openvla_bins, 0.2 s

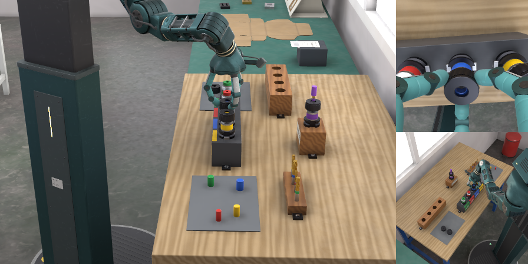R 82 -84 1852, 0 91 42, -60 34 -73, 36, tips 0 -27 151, 23 13 151, -23 13 151. Base. Camera 849, -1 -91 -42

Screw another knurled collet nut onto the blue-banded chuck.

127 128 129 129 202 163 37 128 125 131 132 130 132 125 131 132 128 128 128
